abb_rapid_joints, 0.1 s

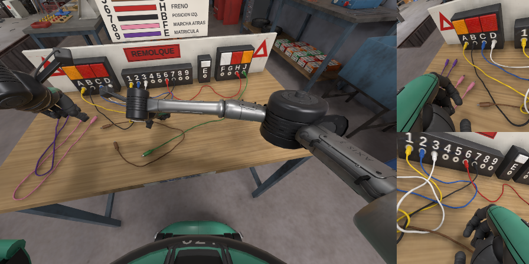R joints 81 -2 -90 82 -145 85 -71, 500 171 42, 7 24 -97, 95 -30 0, 13, tips 17 27 106, 17 67 108, 6 43 75, -10 40 66, -21 39 59. L joints 105 92 -99 135 -128 81 -79, 437 355 138, 19 -16 -97, -63 -77 0, 13, tips 17 -27 107, 17 -66 108, 6 -44 74, -10 -40 66, -21 -39 60. Torso joints 255. Base. Head 0 46. Camera 128 0 451, 61 0 -79, 0 -100 0
T_ROB_R: MoveAbsJ [80.5,-1.9,-89.9,82.5,-145.0,85.1,-70.6], vmax, fine, tool0;
T_ROB_R: g_MoveTo 13.1;
T_ROB_R: Set_thumb [17.2,26.8,106.3];
T_ROB_R: Set_index [17.4,66.7,108.0];
T_ROB_R: Set_middle [6.3,43.1,74.6];
T_ROB_R: Set_ring [-9.9,40.3,66.3];
T_ROB_R: Set_little [-21.4,39.1,59.5];
T_ROB_L: MoveAbsJ [105.3,92.2,-98.7,134.7,-128.3,80.8,-79.0], vmax, fine, tool0;
T_ROB_L: g_MoveTo 12.8;
T_ROB_L: Set_thumb [17.2,-27.4,106.6];
T_ROB_L: Set_index [17.3,-66.5,107.8];
T_ROB_L: Set_middle [6.0,-43.7,74.2];
T_ROB_L: Set_ring [-10.1,-39.9,65.9];
T_ROB_L: Set_little [-21.3,-39.4,59.5];
Set_torso [255.0];
Set_base [0.0,0.0,0.0];
Set_head [0.0,45.8];

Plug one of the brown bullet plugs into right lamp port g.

T_ROB_R: MoveAbsJ [79.9,-2.8,-90.6,79.2,-145.9,83.3,-70.3], vmax, fine, tool0;
T_ROB_R: g_MoveTo 12.6;
T_ROB_R: Set_thumb [17.4,26.2,106.2];
T_ROB_R: Set_index [17.4,66.4,107.6];
T_ROB_R: Set_middle [6.3,43.2,74.7];
T_ROB_R: Set_ring [-9.9,40.2,66.6];
T_ROB_R: Set_little [-21.4,39.1,60.0];
T_ROB_L: MoveAbsJ [105.3,92.3,-98.6,134.7,-128.2,80.8,-79.1], vmax, fine, tool0;
T_ROB_L: g_MoveTo 13.2;
T_ROB_L: Set_thumb [16.9,-26.8,106.8];
T_ROB_L: Set_index [17.0,-66.5,107.7];
T_ROB_L: Set_middle [5.7,-43.9,73.8];
T_ROB_L: Set_ring [-10.2,-39.9,65.8];
T_ROB_L: Set_little [-21.1,-39.5,59.5];
Set_base [-0.1,0.0,0.0];
